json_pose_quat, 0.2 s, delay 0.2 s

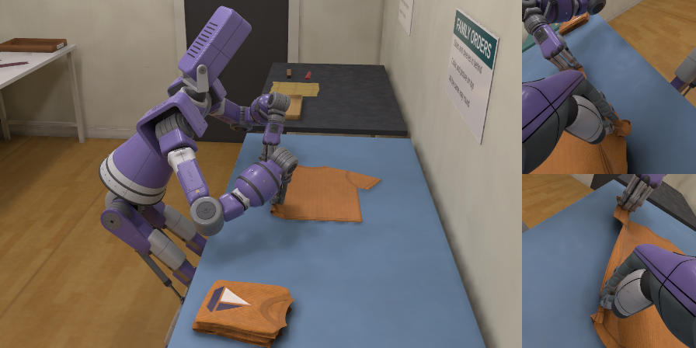R 391 -142 840, -12 -1 -99, 0 100 0, 0, tips 16 43 123, 20 56 126, 3 51 123, -12 50 122. L 338 135 873, -12 1 -99, 1 100 1, 0, tips 13 -47 121, 22 -55 125, 4 -56 125, -12 -51 122. Base. Camera 529 -1819 1720, -10 90 -42, 99 11 0
{"right": {"position": [0.391, -0.142, 0.840], "rotation": [0.062, 0.002, -0.998, 0.003], "gripper": 0.000, "thumb": [0.016, 0.043, 0.123], "index": [0.020, 0.056, 0.126], "middle": [0.003, 0.051, 0.123], "ring": [-0.012, 0.050, 0.122]}, "left": {"position": [0.338, 0.135, 0.873], "rotation": [0.062, -0.002, -0.998, -0.004], "gripper": 0.000, "thumb": [0.013, -0.047, 0.121], "index": [0.022, -0.055, 0.125], "middle": [0.004, -0.056, 0.125], "ring": [-0.012, -0.051, 0.122]}, "base": [0.000, 0.000, 0.000]}

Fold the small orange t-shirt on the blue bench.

{"right": {"position": [0.407, -0.142, 0.853], "rotation": [0.101, 0.002, -0.995, 0.004], "thumb": [0.021, 0.079, 0.101], "index": [0.020, 0.031, 0.113], "middle": [0.004, 0.044, 0.120], "ring": [-0.012, 0.051, 0.122]}, "left": {"position": [0.375, 0.134, 0.898], "rotation": [0.100, -0.003, -0.995, -0.004], "thumb": [0.021, -0.078, 0.102], "index": [0.019, -0.031, 0.113], "middle": [0.005, -0.045, 0.119], "ring": [-0.012, -0.050, 0.122]}}
